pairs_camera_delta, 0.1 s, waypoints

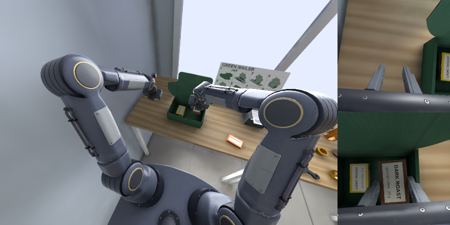R 182 -31 724, 12 29 95, 96 23 -19, 55. L -83 -97 768, 13 23 96, 95 25 -19, 35. Base. Camera 1447, 0 -61 -79

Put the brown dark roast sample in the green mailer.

R: position x=-10 y=+23 z=+40 rotation rx=+0.3 ry=+1.7 rz=+2.6 grip=-2 | L: position x=+0 y=+0 z=+0 | base forward=+0 left=+0 turn_left=+0.0
